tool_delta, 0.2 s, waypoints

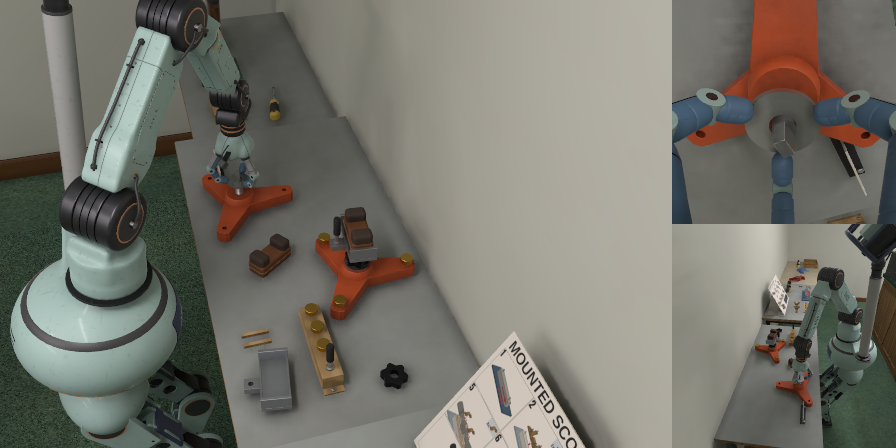R -233 1140 1432, 0 100 0, -75 0 67, 49, tips 0 -33 136, 27 16 135, -29 15 136. Base. Camera 1237, 1 67 74, 100 -1 0

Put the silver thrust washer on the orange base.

R500500505500500500485t500517491i478490488m520484486
